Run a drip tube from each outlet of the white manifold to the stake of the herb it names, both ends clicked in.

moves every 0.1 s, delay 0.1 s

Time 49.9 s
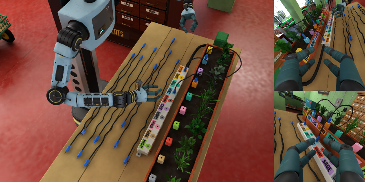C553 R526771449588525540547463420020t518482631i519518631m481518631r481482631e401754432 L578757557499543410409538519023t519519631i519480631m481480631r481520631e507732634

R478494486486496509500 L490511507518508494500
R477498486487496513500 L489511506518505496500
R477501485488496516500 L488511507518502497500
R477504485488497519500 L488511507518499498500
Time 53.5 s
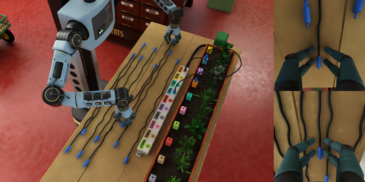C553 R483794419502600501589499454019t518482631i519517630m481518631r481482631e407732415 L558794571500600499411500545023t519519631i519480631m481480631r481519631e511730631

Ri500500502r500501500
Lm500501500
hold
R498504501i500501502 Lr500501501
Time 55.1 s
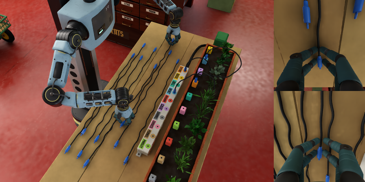C553 R483794420501600501589500454006t518495631i519517631m481515631r481487630e407732415 L558794571500600499411500545002t519507632i519489632m481487632r481515631e511731631

Rt500501500i500498500m500499500r500501500 Lt500495498i500508497m500507498r500493498
Rt500505497i500490497m500491497r500508497 Lt500490495i500516493m500515494r500485495
Rt500510494i500482493m500483493r500516493 Lt500485491i500523488m500522490r500479491
Rt500512493i500480491m500481491r500519491 Lr500479491
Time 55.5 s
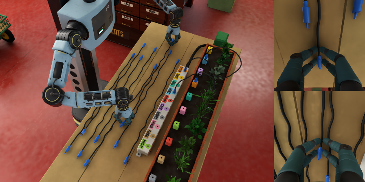C553 R483794420501600501589500454003t518497631i519516631m481514630r481488630e407732415 L558794571499600499411500545002t519507632i519489632m481488631r481513631e511730631

R500499500m500482492r500517492 L500499500r500480491
R500494501r500517492 L499494499
R501483502 L498484498
R501474504 L497474497t500484492
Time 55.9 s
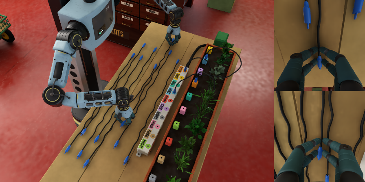C553 R483794420501600501589500454003t518496631i519515631m481514630r481489630e407732415 L558794571499600499411500545002t519507632i519489632m481489631r481513631e511730631

R501471506 L496471496
R500476505 L497475496
R500485503 L498485497
R500493501
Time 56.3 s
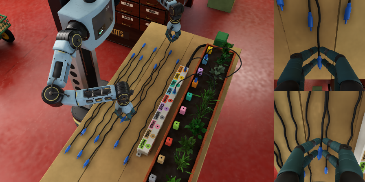C553 R484785421501600501589500454003t518497630i519515631m481514630r481489630e407730414 L557785569500600499411500545002t519507632i519489632m481489631r481513631e512728632

hold
hold
hold
R500498499501500500500 L500498499498499501500
R502495498502501499500 L501494497496498502500
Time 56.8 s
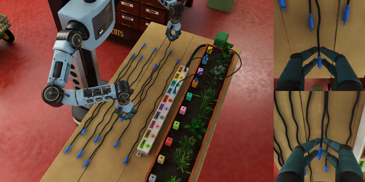C553 R484784421501600501589500454002t518497630i519515631m481514630r481489630e407730413 L557784569499600499411500545002t519507632i519489632m481489631r481513631e512728632

R505488495504503498500 L503487494493495504500
R507481492505505496500 L506481491490492506500
R510475489507507495500 L508476487487489509500
R512471487508508495500 L509472485484487510500
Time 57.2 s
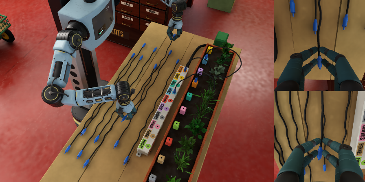C553 R486779419504600506587500451002t518497630i519515631m481514630r481489630e408729413 L559779566494599490408499539002t519507632i519489632m481489631r481513631e513727631

R513470486509508495500 L509470484483486511500
R513469487509508494500 L509469484483486510500
R512470487509508494500 L509470483483486510500
R511471488509509494500 L508472482482486510500e504502495
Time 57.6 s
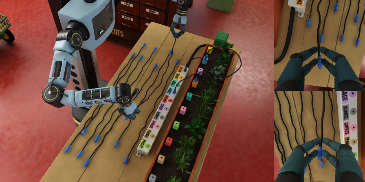C553 R491769415511598516582500443002t518497630i519515631m481514630r481489630e409728412 L562769560486594469403493524002t519507632i519489632m481489631r481513631e514728630

R511474489509509494500 L506475481482486511500e503503496
R511477490509509494500 L505478479482486511500
R511479490509508494500 L504479478482486511500
R511480490509508495500 L503480478483487511500
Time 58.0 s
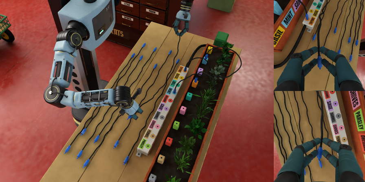C553 R495761412518595524576501435002t518497630i519515631m481514630r481489630e412728412 L564761554482585450402486511002t519507632i519489632m481489631r481513631e515729628

R511481491508508495500 L502481477483487511500
R511481491508508494500 L501482477482486511500
R511481491508509494500 L501482476482486510500
R510482492509509494500 L500483475482486510500
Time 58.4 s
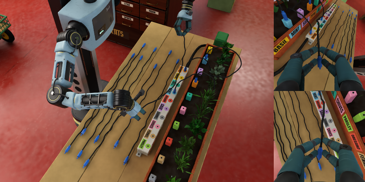C553 R500754408528590532569504428002t518497630i519515631m481514630r481489630e415728412 L566753544482568429404472498002t519507632i519489632m481489631r481513631e515732627

R511482493509509494500 L499484473483486510500
R511484495509508493500 L498486472483487509500
R512486499509508491500 L495491470484488506500
R512489505508507488500 L493498468485489501500
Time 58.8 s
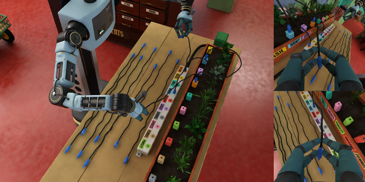C553 R504748406538584539562508422002t518497630i519515631m481514630r481489630e417729412 L566748534488550414409461490002t519507632i519489632m481489631r481513631e513737626

R514493512507507484500 L490507464486490495500
R515496517507506480500 L487514461488492490500
R516499521507506478500 L485519460490493487500
R516500522507506477500 L485521459490493485500
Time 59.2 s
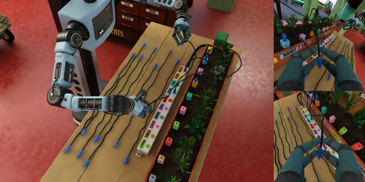C553 R510745410556571542557504418002t518497630i519515631m481514630r481489630e414732413 L563750521500537407408464486002t519507632i519489632m481489631r481513631e508744624

R516500523507507477500 L485523458490493485500
R516500524507507477500 L484523458491493484500
R516500524507506476500 L484523458491493484500
R517501523507506476500 L484522458491493484500
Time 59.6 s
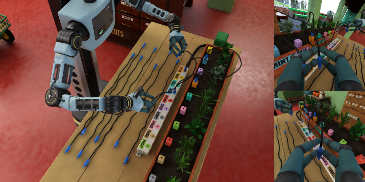C553 R516745418576550542550497413002t518497630i519515631m481514630r481489630e408741419 L559758507513525404404478481002t519507632i519489632m481489631r481513631e503754618

R519501523507506477500e499533529 L485522459491493485500
R522501522506506479500e504531529 L486521461492493486500
R528502522505505482500 L490518465493494488500
R535503522504504485500 L494515471495495489500
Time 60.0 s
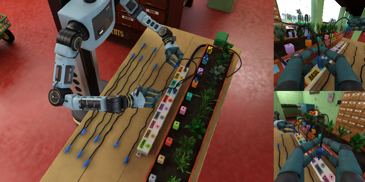C553 R524745425588525539542492410002t518497630i519515631m481514630r481489630e406753429 L555765493524512404404492475002t519507632i519489632m481489631r481513631e496763608

R543504521504503488500 L498511477496497491500
R549505521503503490500 L502508482497497493500
R552505521502502492500 L504507484497498495500
R553505520502502493500 L504506485497498495500
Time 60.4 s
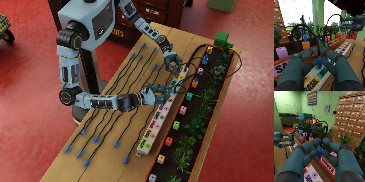C553 R539746432592510537538490408002t518497630i519515631m481514630r481489630e416760436 L555768484529504405404501471002t519507632i519489632m481489631r481513631e493767599

R553505520502502493500 L504506485497498495500
R552506519502502493500 L504506485497498495500
R545507517501502494500 L504507487498498496500
R537508514501502495500 L503508490498498497500
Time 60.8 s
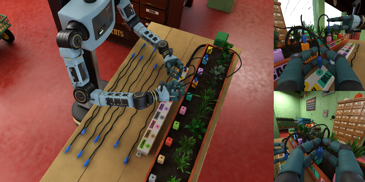C553 R557748439594501535535490407002t518497630i519515631m481514630r481489630e432763442 L557771479532499405405505468002t519507632i519489632m481489631r481513631e490770591

R524508510 L501507494
R513506506 L500506497
R505504503
hold
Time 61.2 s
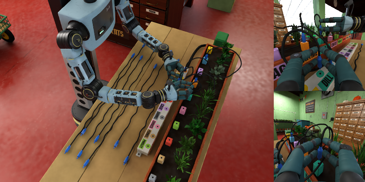C553 R565751442594497534533490406002t518497630i519515631m481514630r481489630e441763447 L558773477533497406406507467002t519507632i519489632m481489631r481513631e488771585

L499500500
R499499501
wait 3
R499502501499500499500 L499499501500500499500
R499505501
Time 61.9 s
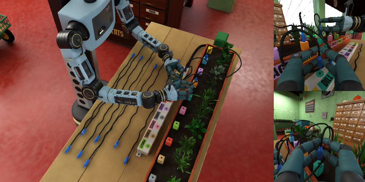C553 R565751442594498534533490406002t518497630i519516631m481514630r481489630e442763447 L558774476533497406406507467002t519507632i519489632m481489631r481513631e488771585

R499507500
R499506498
R499504496
R498502493
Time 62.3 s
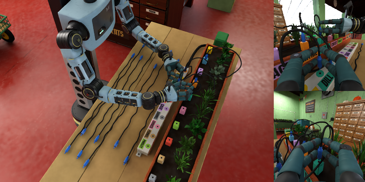C553 R565753442594497534533488406002t518497630i519516631m481513630r481489630e442763448 L557773476533497406406507467002t519507632i519489632m481489631r481513631e487771585

R498501491
R499500490 L500500500
R499499492
R499498496
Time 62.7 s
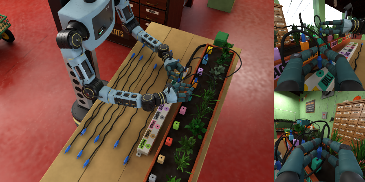C553 R565754440594497534534489407002t518497630i519516631m481511630r481488630e442763448 L558773477533497406406507467002t519507632i519489632m481489631r481513631e487771585

R500496501
R501493505
R501491508
R501491509
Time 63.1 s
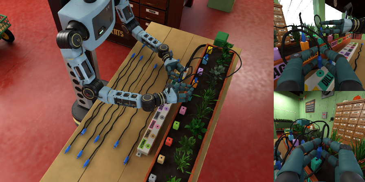C553 R565753440594497534533489406002t518497630i519516631m481511629r481487631e442763448 L558774477533497406406507467002t519507632i519489632m481489631r481513631e487771584

R500494507
hold
hold
Rt500511495
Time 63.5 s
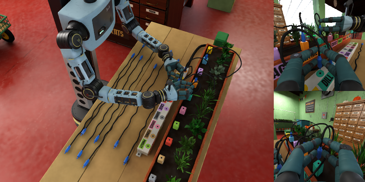C553 R565751442594497534533489406002t518498630i519516631m481512630r481488631e441763448 L558774476533497406406507467002t519507632i519489632m481489631r481513631e487771585

hold
hold
R500503500496500499500t500516491i500472485m500476487r500526485 L500504501t500479489i500530483m500528484r500472485
R500508500494500498500t500517490i500469483m500473485r500529483 L500508502t500477487i500532480m500531482r500470483
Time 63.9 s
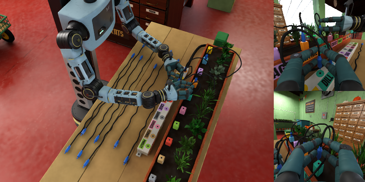C553 R565751442594497534533488406002t518498630i519516631m481512630r481488630e441763448 L558774476533497406406507467002t519507632i519489632m481489631r481513631e487771585

R500510500494500498500t500518489i500468482 L499510502i500533479m500531481r500470482
R499510500m500472484 L499510501r500470482
R499510500 L499509500
R500509500 L500509500
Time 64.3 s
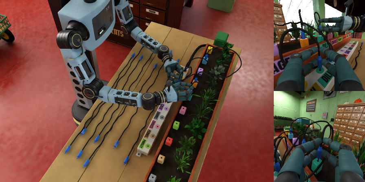C553 R565754442594497534533482407001t518499629i519516631m481512630r481489630e442764449 L558777477533497406406507467001t518507632i519489632m481489631r481512631e486772583

R500509501 L500509499
R501508501 L500508499
hold
hold
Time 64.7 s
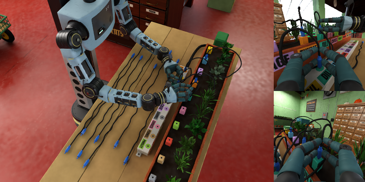C553 R565756442594497534533482407001t518499629i519516631m481512630r481489630e442764450 L557779477533496406406508467001t518507632i519489632m481489631r481512631e485772581

hold
hold
R501506499t500520487i500464478m500469480r500532479 L501506500t500474484i500536475m500535477r500466478
R502509498t500522486i500462476m500466478r500534477 L501510499t500473482i500539472m500537474r500464475
R503512498t500522485i500461475m500465477r500535476 L501512499t500472482i500539471m500538473r500463475
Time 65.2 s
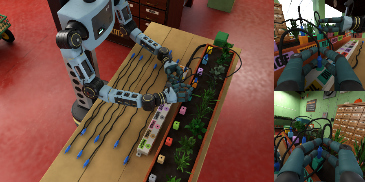C553 R565757442594497534533482407001t518499629i519516631m481512630r481489630e443764450 L558779477533496406406508467001t519507632i519489632m481489631r481512631e485772580

R503514498 L502514499r500463474
R504515498 L502515498
R504516498 L503516498
L503516497
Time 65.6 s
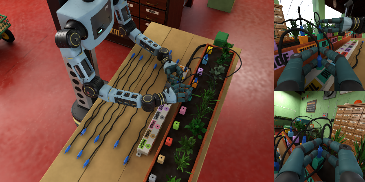C553 R565757442594496534532481407001t518499629i519516631m481512630r481490630e444764451 L557780477533495406406508467001t519507632i519489632m481489631r481511630e484772578

hold
hold
hold
R503506497t500521486i500463477m500466478r500532478 L503508499t500473483i500538473m500536475r500465477
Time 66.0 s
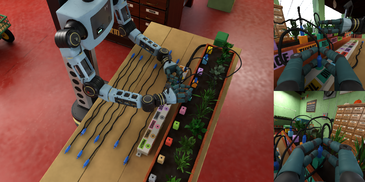C553 R565758442594496534532481407001t518499629i519516631m481513630r481490630e444764451 L557780477533494406406508467001t519507632i519489632m481489631r481511630e484772578

R502500497t500520487i500465478m500468480r500530480 L503501500t500474484i500536475m500535477r500467478
R502498497t500519488i500466480m500469481r500530481 L502498501t500475485i500535476m500534478r500468479
R501496497m500470482r500529481 L502497501t500476485i500535477m500533479r500468480
Rt500518489i500467481r500529482 L501497501t500476486i500534478r500469481
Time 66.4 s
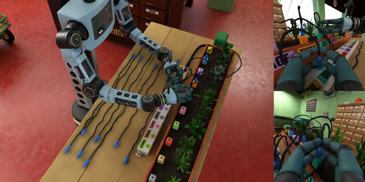C553 R565758442594497534533482407001t518499629i519516631m481512630r481490630e443764451 L558780477533496406406508467001t519507632i519489632m481489631r481512631e485772580

Rm500471483r500529482 Lm500532480
Lt500477486
Ri500468482m500472484
Li500533479r500469482
Rm500473484r500529482 Lm500531481
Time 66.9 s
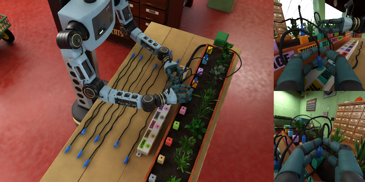C553 R566758441594498534533483407001t518499629i519516631m481512630r481489630e442764450 L558779477533497406406507467001t519507632i519489632m481489631r481512631e485772581

R500498500
R500500500
R500501500 Lt500477487
Rr500529483
